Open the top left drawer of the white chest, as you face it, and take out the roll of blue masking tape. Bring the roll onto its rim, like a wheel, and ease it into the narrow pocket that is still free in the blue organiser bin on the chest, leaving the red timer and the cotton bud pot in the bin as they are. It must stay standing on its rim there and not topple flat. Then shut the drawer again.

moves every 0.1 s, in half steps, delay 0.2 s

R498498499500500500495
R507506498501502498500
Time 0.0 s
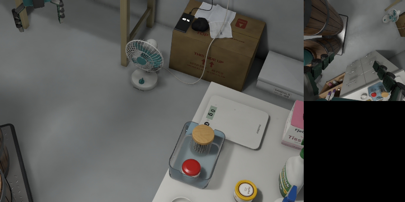C554 R423785532500600500594500535116

R520518493501504496484
R538534486502506491500
R555550479504510488476
R569560474505514486500
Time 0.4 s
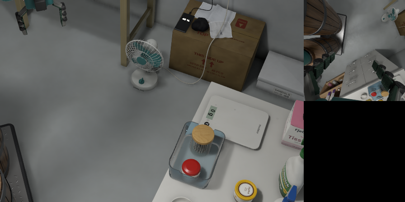C554 R428790531503600501594497533102

R575564473503514485489
R576566471503514485500
R576566471503514485487
R575566473505514484500
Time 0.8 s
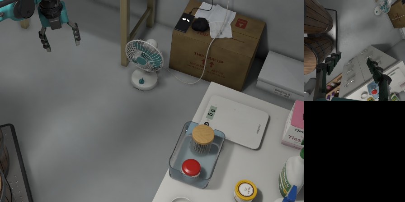C554 R442802526512599503596488524080

R575566473503514482490
R574566470502514484500
R575566473503514485492
R575566473505514484500
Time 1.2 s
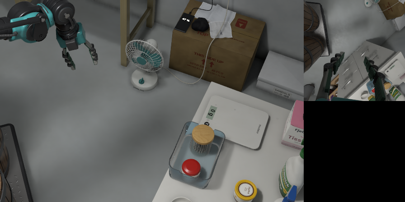C554 R458817519523597504596477514064

R575564473505514484494
R575564473503514485500
R574566470503514485495
R573566472503514485500
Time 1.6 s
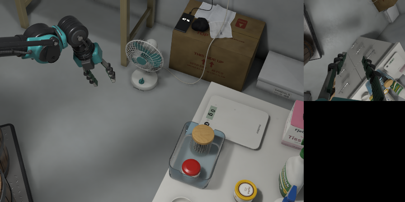C554 R477833513535594504594465502053

R573564472503514485495
R575564473503514485500
R575566473503514485496
R575566473503514485500
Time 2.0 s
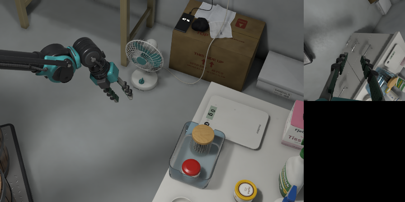C554 R493848506545589503589456491043

R575566473505514484500
R573566475505514484500
R572568473503512485496
R571568475503512485500
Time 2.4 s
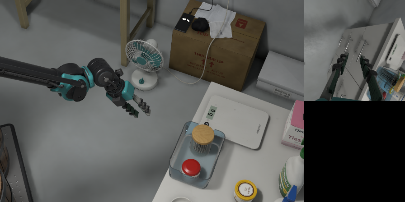C554 R510863501555584500582446481039

R573568475503512485500
R571568478505512486500
R572568476504512488500
R565562483503510490500
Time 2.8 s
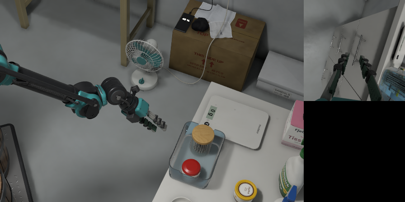C554 R526879495563577498574439472035

R554554490
R539542494
R527530497
R520520500
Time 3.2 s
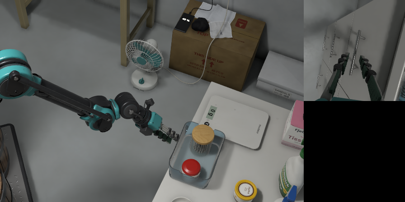C554 R537890492567575496570436468035

R517516500
R513512500
hold
hold
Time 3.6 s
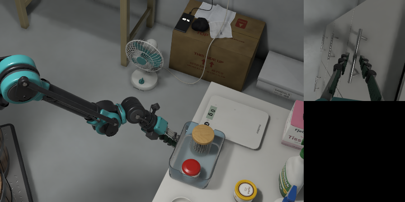C554 R542896492566575496570436468035

hold
hold
R497496500
R497494500
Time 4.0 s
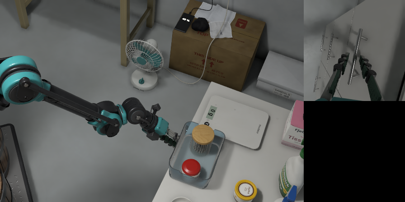C554 R542896492566575496570436468035

R497494500
hold
hold
R499496502500500500465
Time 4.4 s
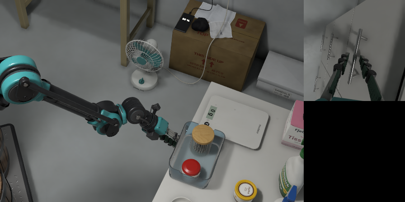C554 R542896492566575496570436468035

hold
hold
hold
hold
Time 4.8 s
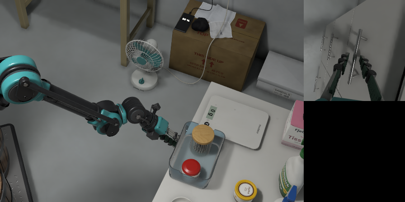C554 R542896492566575496570436468034

hold
hold
hold
hold
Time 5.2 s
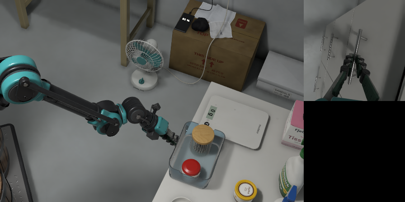C554 R542896492566575496570436468011

hold
R494496501
R482496507
R465496514
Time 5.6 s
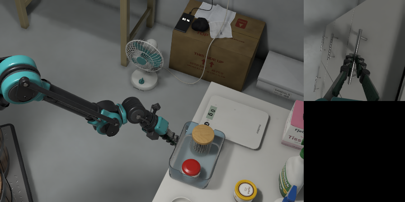C554 R542896492566575496570436468011

R438496526
R415496537
R404496543
R400496545
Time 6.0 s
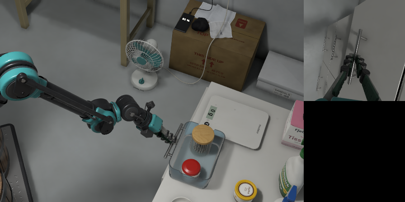C554 R532896497567574496570436468011

R396496547
R396496547
R396496547
R396496547
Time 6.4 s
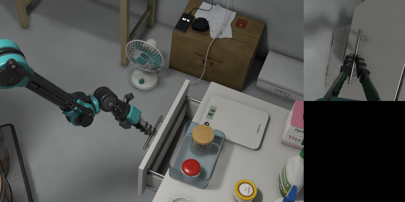C554 R514896505567574496569436468011

R394496549
R396496550
R397496548
R397496548
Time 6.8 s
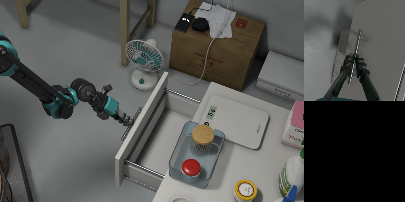C554 R494896514567574495569436468011

R401496546
R410496545
R432496535
R452496524503498500500
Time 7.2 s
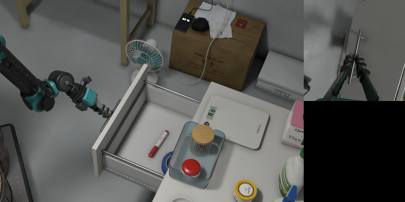C554 R474896523567574495570436468011

R477496515
hold
hold
R498498499500500500500
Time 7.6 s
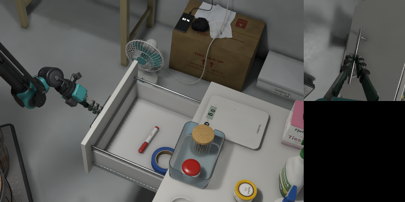C554 R466896526567574495570436468011

hold
hold
R499498502
R499498502500500500521
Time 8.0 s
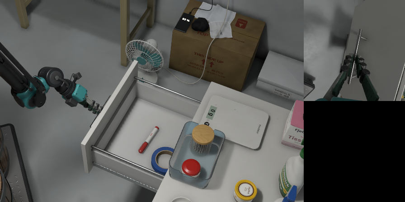C554 R466896526567574495570436468011

hold
hold
hold
hold
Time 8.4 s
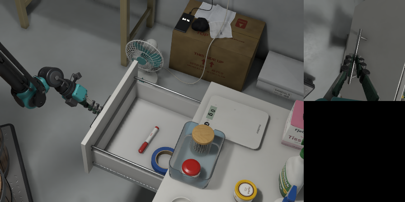C554 R466896527567575495570436468013

hold
R497496500
R487482500
R475466504500498500505
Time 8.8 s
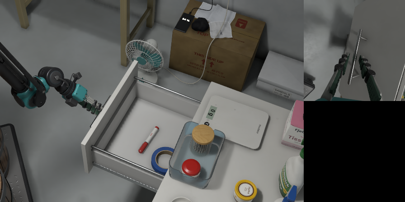C554 R466896527566575495570436468032

R468440503496496505500
R470418500490494510512
R479402495484492515500
R494398491481488519512
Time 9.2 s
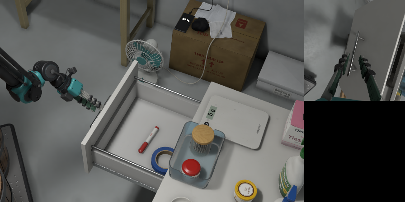C554 R461887527565576495572437471032

R523404485480488517500
R550414480478486516500
R572428476478486516500
R583440472479486515500
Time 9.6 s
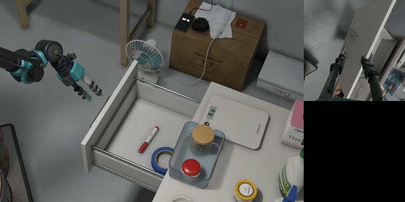C554 R464864524553584487583445488046

R591462468478486513500
R596484464478486513500
R595512463478486513500
R587534463479486515500
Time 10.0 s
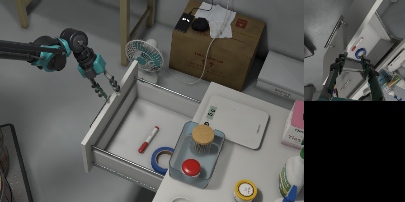C554 R480856519545587480589454503046

R582548463479486515500
R580556462480488513500
R579558464480488513500
R579558464480488513500
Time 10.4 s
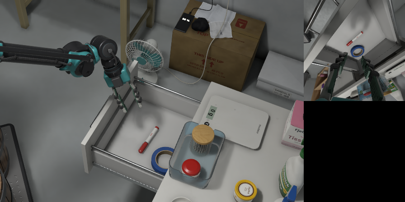C554 R502866510537588470593468519046

R578558465480488513500
R576558464482488514500
R576556464482488514500
R576556464482488514500
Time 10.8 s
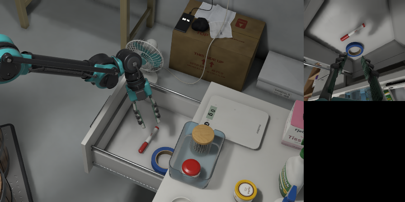C554 R519879502530587461593482531046

R575554466483488513500
R568550468484488511500
R551538475487492508500
R532524487491494506500
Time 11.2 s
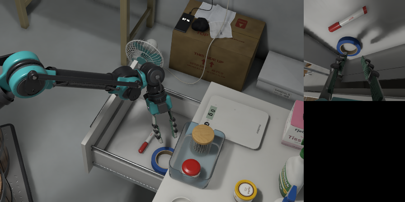C554 R535891494525584452591496541046

R516508495
R505500496
hold
hold
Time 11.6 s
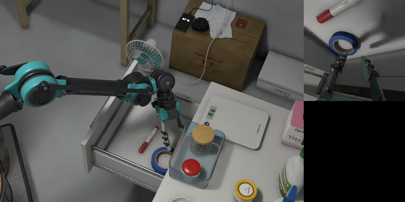C554 R539895492524583449590500543046

hold
R501510496498500499500
R502524491
R502538487498500499500
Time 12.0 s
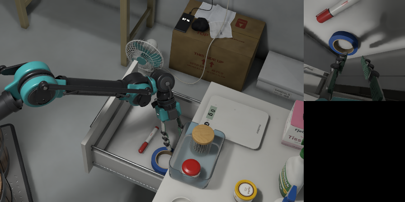C554 R539895492524583449590500543046

R503542485498500499500
R503536485
R501526488
R502520491
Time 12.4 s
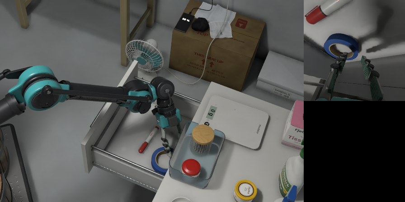C554 R541905489525582448590500543046

R502516494
R501508496
hold
hold
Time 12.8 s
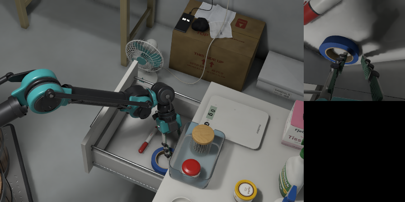C554 R541909487525582448590500543046

R499496502500500500460
R499496502500500500460
R497498500498500499460
R498498499
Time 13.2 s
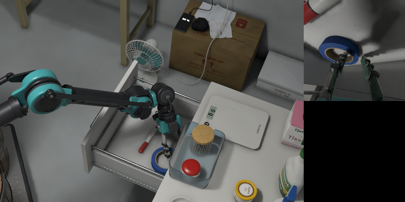C554 R541909487525582448590500543046

hold
R500496500500500500460
hold
hold
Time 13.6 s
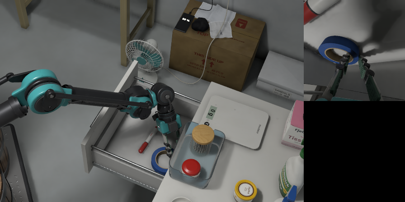C554 R541909487525581448590500543022

hold
hold
hold
hold
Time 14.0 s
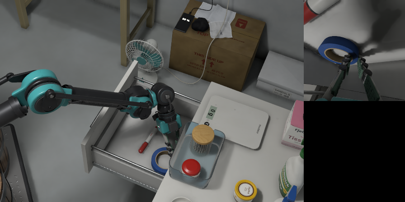C554 R541909487525581448590500543019

R497478500503500500500
R493458500
R483436500508498496500
R472420501516494492500
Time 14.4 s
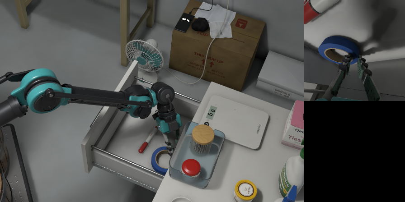C554 R541906487525582449590499543019

R460410500524492488500
R453406500528492486500
R450404500529492484500
R451404499529492484500
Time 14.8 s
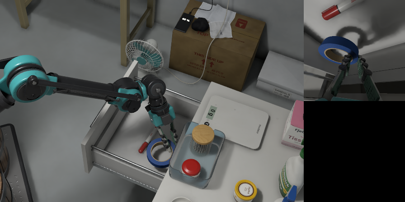C554 R533887488535586464587485547019

R456404495531492485500
R463402490532492484500
R470402483532492484500
R478402476532494484500
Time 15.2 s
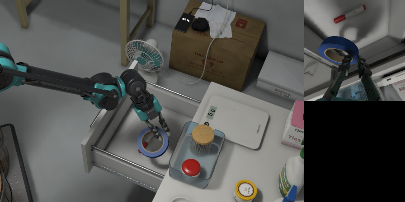C554 R525870487545588483582467546019

R487402470532494484500
R496402465533494482500
R504404458533496482500
R512406454532496484500
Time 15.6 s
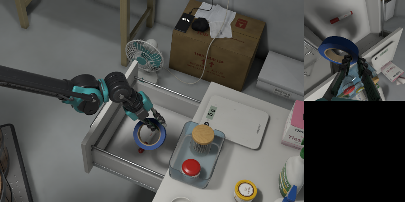C554 R521849482555583506575447539019

R518408451532496484500
R524414451533496485500
R530422450533498485500
R538432451533498482500
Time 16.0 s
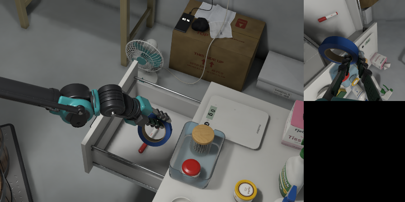C554 R524830472564572526567431527019

R547444453533498482500
R554454453533498485500
R562462454533498485500
R569472454533498485500
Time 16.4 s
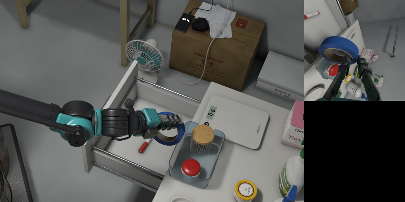C554 R535816460571554545557418507019

R572484456533500485500
R570492462531500488500
R553496472523500489500
R535496483515500493500
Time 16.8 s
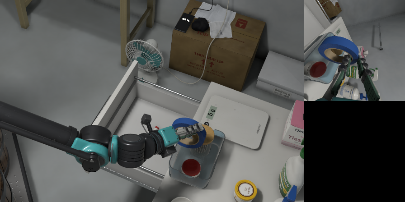C554 R548812452575536555550414489019

R516496492
R505498496503500500500
hold
hold
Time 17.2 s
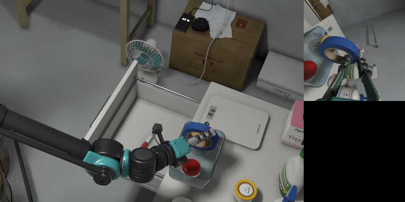C554 R555812448576528558547414481019

hold
hold
hold
hold
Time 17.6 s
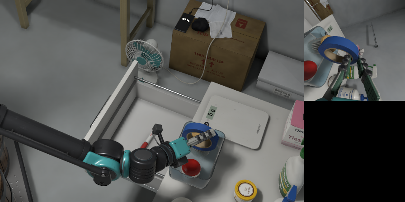C554 R555812448576528558547414481019

R496496502
hold
hold
hold
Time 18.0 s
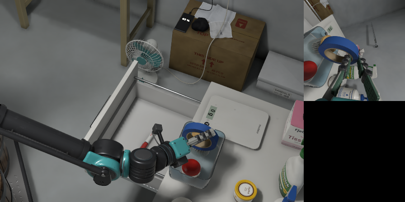C554 R555812448576528558547414481019

R499514502
R499534502
R499554502498500499500
R499566502
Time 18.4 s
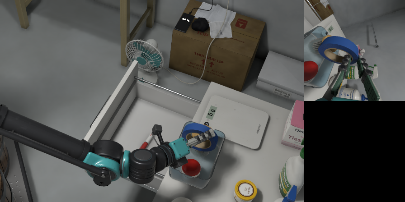C554 R555816448576528558546414481019

R498562503
R499552502499502502500
R497544500
R497538500499500502500
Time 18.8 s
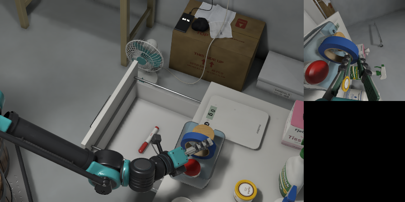C554 R555830449577528558546413481019

R497528500
R497520500
R497514500
R497512500
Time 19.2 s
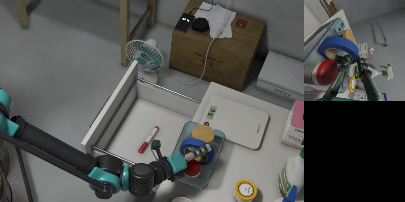C554 R555836449577529558546413482019

hold
hold
hold
R499496502500500500514
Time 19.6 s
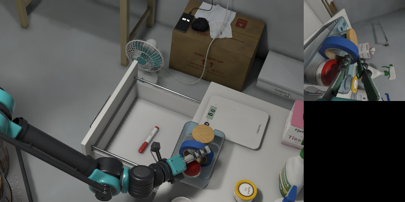C554 R555839449577529558547413482019

hold
hold
hold
hold
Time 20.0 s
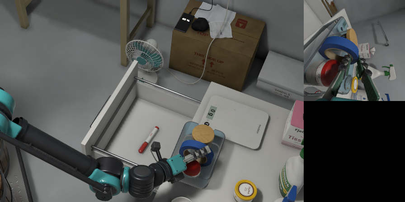C554 R555839449576529558547413482020

R498498499
R493496492
R483490483
R473482475
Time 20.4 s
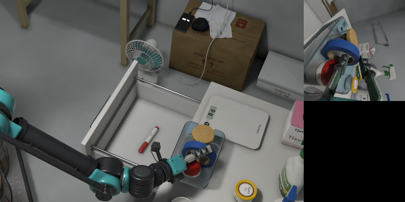C554 R555839449576529558547413482033

R469476472
R456470475497500500500
R441460482494502501500
R424458499492506501500
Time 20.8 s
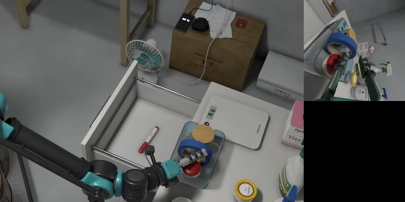C554 R550836443577529557547413482033

R410466521486510502500
R405482542482512504497
R411500556482512504500
R420516568483514503493
